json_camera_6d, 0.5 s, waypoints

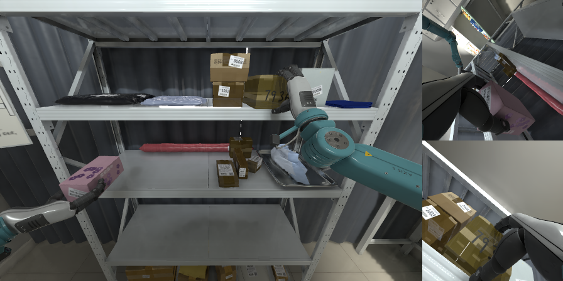R 207 -153 434, -8 -37 92, 0 -93 -38, 95, tips 17 -15 122, 21 95 125, 4 95 126. L -364 131 410, 1 -45 89, -100 0 1, 69, tips 16 -6 125, 21 -89 126, 4 -90 125. Base. Head 0 22. Camera 425, 0 -93 -37
{"right": {"position": [0.207, -0.153, 0.434], "rotation": [-0.997, 0.035, -0.075, -0.004, -0.927, -0.376], "gripper": 0.095, "thumb": [0.017, -0.015, 0.122], "index": [0.021, 0.095, 0.125], "middle": [0.004, 0.095, 0.126]}, "left": {"position": [-0.364, 0.131, 0.410], "rotation": [0.002, 0.892, 0.452, -1.000, -0.002, 0.008], "gripper": 0.069, "thumb": [0.016, -0.006, 0.125], "index": [0.021, -0.089, 0.126], "middle": [0.004, -0.090, 0.125]}, "base": [0.000, 0.000, 0.000], "head": [0.002, 0.379]}

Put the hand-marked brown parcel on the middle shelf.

{"right": {"position": [0.207, -0.153, 0.433], "rotation": [-0.997, 0.030, -0.075, 0.002, -0.917, -0.398], "gripper": 0.096, "thumb": [0.017, -0.017, 0.121], "index": [0.021, 0.097, 0.125], "middle": [0.005, 0.096, 0.126]}, "left": {"position": [-0.364, 0.131, 0.409], "rotation": [0.007, 0.891, 0.454, -1.000, 0.005, 0.007], "gripper": 0.054, "thumb": [0.017, -0.035, 0.121], "index": [0.020, -0.069, 0.125], "middle": [0.004, -0.081, 0.124]}, "base": [0.000, 0.000, 0.000], "head": [0.001, 0.380]}
